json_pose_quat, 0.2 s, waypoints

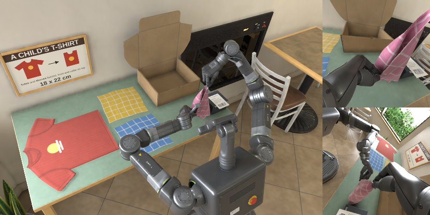R 528 -217 270, -1 -1 -100, 10 100 -1, 0, tips 15 42 126, 16 54 126, 6 45 63, -10 43 56, -22 41 51. L 530 -158 74, -1 -76 -65, -100 1 0, 0, tips 13 -41 124, 21 -51 126, 5 -49 126, -12 -47 122, -27 -49 109. Base. Camera -236 574 1157, 59 -38 -71, -51 -86 4
{"right": {"position": [0.528, -0.217, 0.270], "rotation": [0.003, -0.050, -0.999, 0.004], "gripper": 0.000, "thumb": [0.015, 0.042, 0.126], "index": [0.016, 0.054, 0.126], "middle": [0.006, 0.045, 0.063], "ring": [-0.010, 0.043, 0.056], "little": [-0.022, 0.041, 0.051]}, "left": {"position": [0.530, -0.158, 0.074], "rotation": [0.297, 0.641, -0.645, 0.292], "gripper": 0.000, "thumb": [0.013, -0.041, 0.124], "index": [0.021, -0.051, 0.126], "middle": [0.005, -0.049, 0.126], "ring": [-0.012, -0.047, 0.122], "little": [-0.027, -0.049, 0.109]}, "base": [0.000, 0.000, 0.000]}

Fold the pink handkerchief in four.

{"right": {"position": [0.527, -0.217, 0.271], "thumb": [0.018, 0.067, 0.116], "index": [0.021, 0.028, 0.115], "little": [-0.021, 0.041, 0.051]}, "left": {"position": [0.530, -0.145, 0.080], "rotation": [0.301, 0.635, -0.647, 0.296], "thumb": [0.018, -0.070, 0.110], "index": [0.020, -0.033, 0.118], "middle": [0.005, -0.040, 0.121], "little": [-0.027, -0.050, 0.109]}}
